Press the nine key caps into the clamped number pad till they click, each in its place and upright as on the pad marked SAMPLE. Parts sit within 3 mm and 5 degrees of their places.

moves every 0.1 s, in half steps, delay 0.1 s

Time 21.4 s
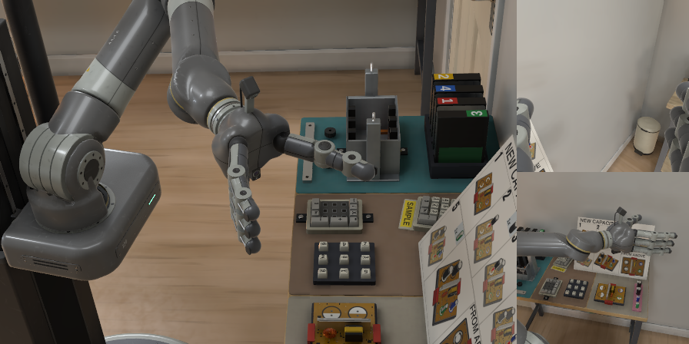C539 R499682463554508416416500446152t500408676i530590678m500590678r470590678e444681619

hold
Ri500503499r500503499
Ri500513494r500513494
Ri500520490r500520490
Ri500528483r500528483
Ri500521485r500521485
Ri500511491r500511491
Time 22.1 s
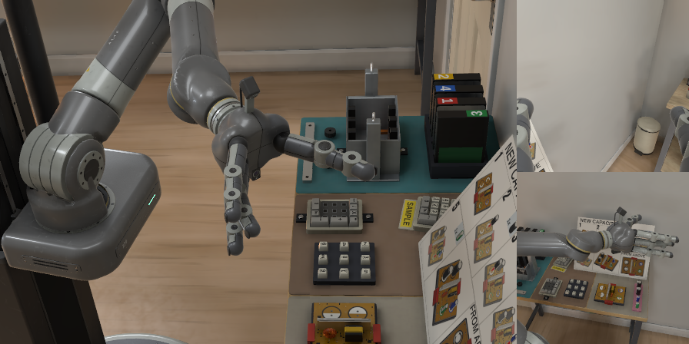C539 R499682463554508416416500446152t500408676i530611668m500590678r470611668e444681619

Ri500505496r500505496
Ri500509492
Rt500501500i500507494m500499500r500507494
R503502503503498501500t500509500m500491500
R512504510506496504500t500512500m500488500
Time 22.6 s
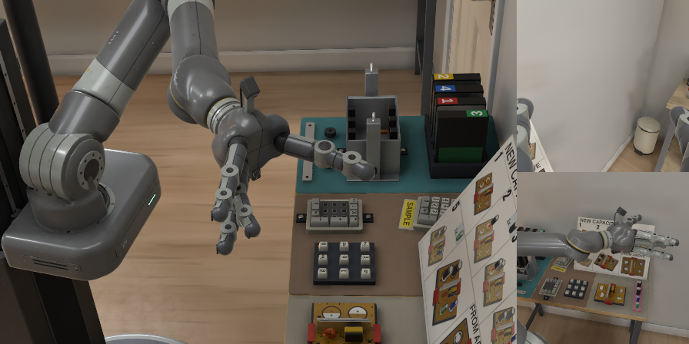C539 R499682464554509416416500446152t500408676i530624658m500589678r470623659e444681619

R522506520510492509500t500511499m500489499
R529512528515488512500t500509499m500490499
R537522537519484516500t500507500m500489500e420414474
R544530545522482520500t500507500m500488500e421416465
R550536548522480520500t500507500m500488500e428422456
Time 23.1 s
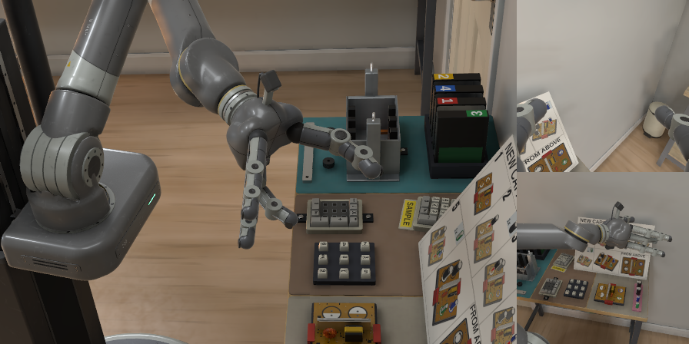C539 R507687471561525425422498437123t500424676i530625657m500570678r470625657e430666616

R549540552520480520500t500507500m500488500e460452466
R548544555521478522500t500508500m500488500e492478479
R550550560522478524500t500508499m500495500e507488485
R549554565522478526500t500509499m500495500e512488481
R546558568520476527500t500509500m500496500
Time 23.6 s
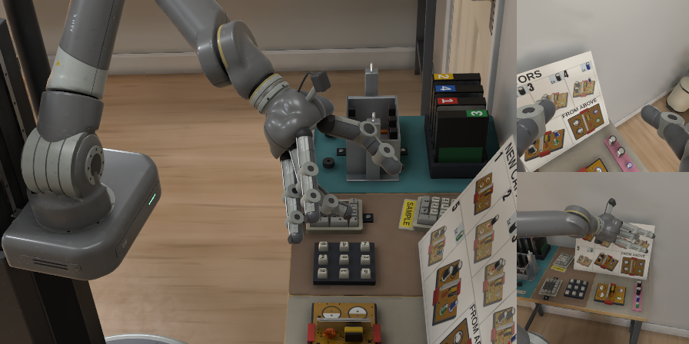C539 R520698486565549442435497424098t500433676i530625657m500555678r470625657e422655609

R548562572518476525500t500509500
R546564573515476524500t500501500m500499500
R543566576515478524500t500503500i500499501m500491499r500499501
R539566577515478522500t500501500i500500499m500499500r500500499
R538568580512478521500t500504500
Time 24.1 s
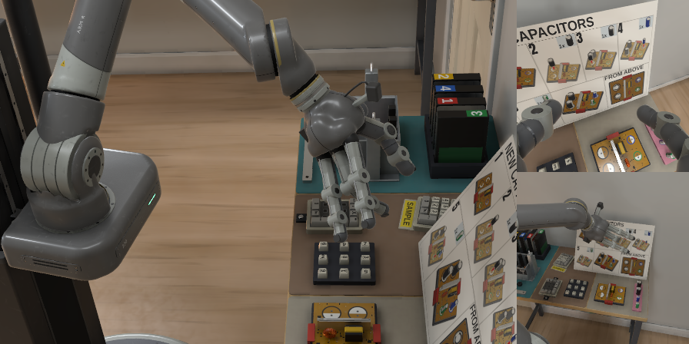C539 R534718508560573467455497411083t500441676i530624657m500548678r470624657e426653604

R534572581512478521500t500505500i500501499r500501499
R533574584511478519500t500501500m500499500
R529574585509478518500t500507500i500502499m500488499r500502498
R525576587506478517500t500502500i500504496m500501500r500504496
R522578588506478515500t500502500i500502498
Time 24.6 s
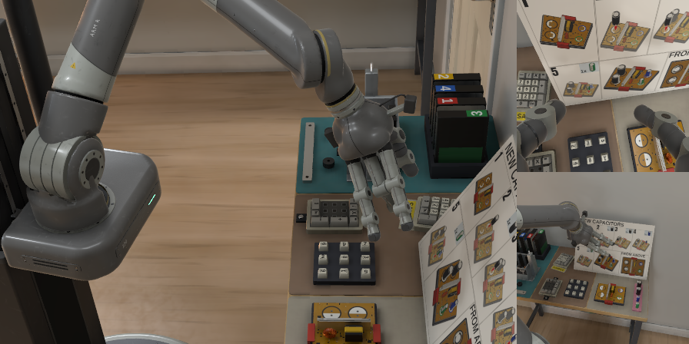C539 R542736529551585484472499404078t500445676i530622659m500547678r470622660e433655602

R520576584505480513500
R514566574503484509500r500503497
R510554562502488506500r500503497
R506538545503490503500
R502524529503494501500r500503497
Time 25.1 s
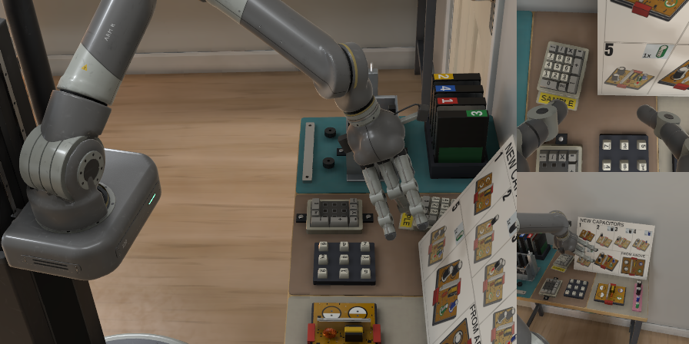C539 R547756551543590494488499401079t500447676i530624657m500550678r470620661e438661605

R501512515
R500504504500498500500r500503497
Rr500503497
Rr500503497
Rr500507494
